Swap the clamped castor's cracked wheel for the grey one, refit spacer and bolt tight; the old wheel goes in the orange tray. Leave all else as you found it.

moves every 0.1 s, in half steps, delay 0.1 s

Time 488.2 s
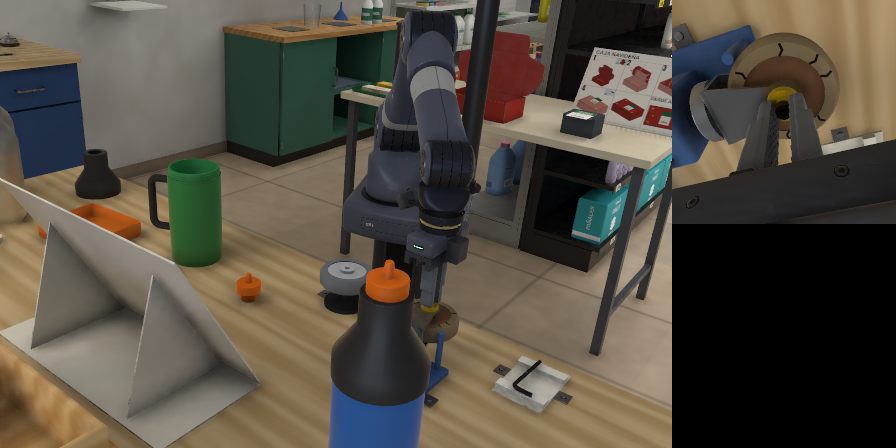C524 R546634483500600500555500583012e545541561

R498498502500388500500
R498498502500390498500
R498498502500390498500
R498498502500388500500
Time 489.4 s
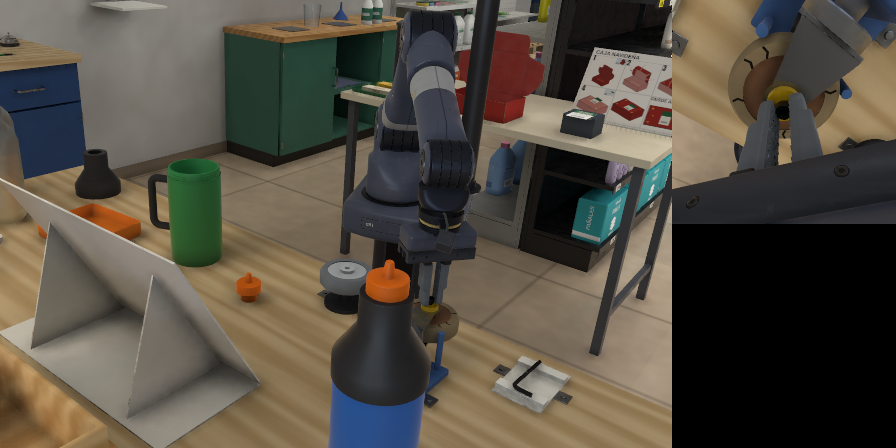C524 R545634483500600500406500466012e545541561

R500498502500390498500
R500500502500388498500
R500500502500388500500
R500500502498390500500
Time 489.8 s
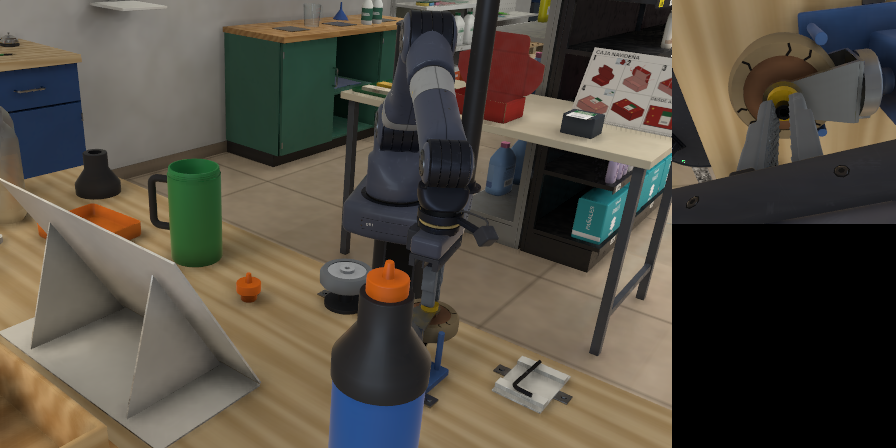C524 R545634483500600501462501407012e545541561

R500500502500390498500
R500500502500390500500
R500500502498390500500
R500500502500390500500
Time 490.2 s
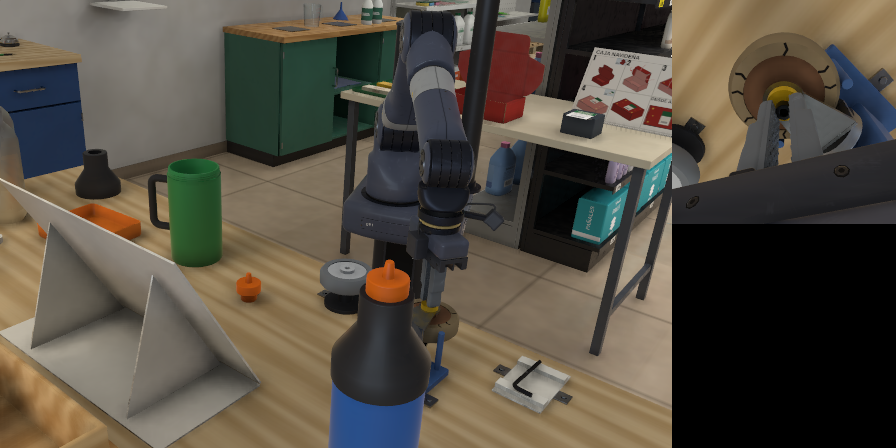C524 R545634483500600501543501410012e545541561

R500500502500390498500
R500500502500398498500
R498500502500436500500
R498500502500476500500
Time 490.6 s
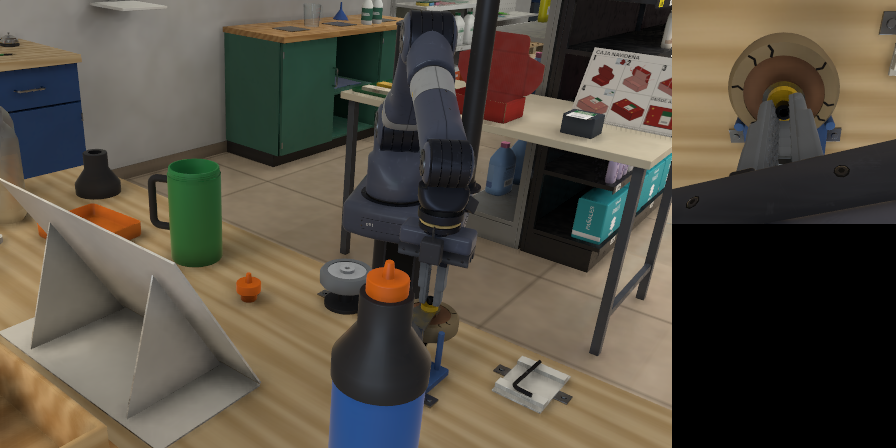C524 R545634483500600500595500469012e545541561

hold
hold
R500500502500548500510
R500500502500594500506
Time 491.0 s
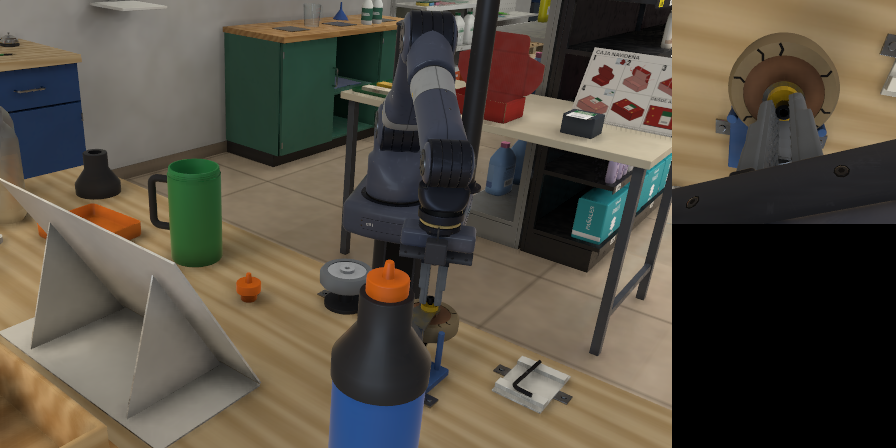C524 R545634483500600500598500479012e545541561

R498500502500610500500
R498498502500610500500
R498498502500610500500
R500498502500612500500
